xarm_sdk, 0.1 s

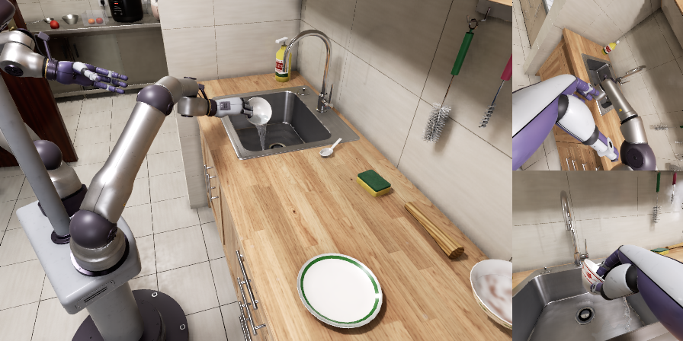R 723 -8 81, 77 17 -62, 48 -80 36, 0, tips 17 50 136, 24 64 138, 5 62 138, -14 70 133. L 263 84 312, 47 -87 -17, -75 -49 44, 106, tips 17 12 136, 28 -115 137, 6 -116 138, -18 -116 134. Camera -81 -943 738, 54 58 -62, 74 -68 1
right.set_servo_cartesian([723.1, -7.5, 80.9, 149.6, -44.0, 53.0])
right.set_gripper_position(0)
right.move_thumb(17.4, 50.0, 136.1)
right.move_index(23.6, 64.3, 138.2)
right.move_middle(5.5, 61.7, 138.0)
right.move_ring(-13.5, 70.1, 132.8)
left.set_servo_cartesian([263.0, 84.2, 311.5, 110.8, -62.1, 9.9])
left.set_gripper_position(850)
left.move_thumb(16.5, 12.1, 135.8)
left.move_index(28.4, -114.9, 137.3)
left.move_middle(5.5, -115.6, 137.8)
left.move_ring(-17.6, -116.1, 133.8)

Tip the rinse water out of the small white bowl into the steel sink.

right.set_servo_cartesian([724.9, -5.8, 86.0, 153.4, -52.7, 47.6])
right.set_gripper_position(3)
right.move_thumb(20.9, 80.5, 119.9)
right.move_index(21.6, 44.1, 129.9)
right.move_middle(5.5, 52.4, 133.3)
right.move_ring(-13.7, 68.9, 132.3)
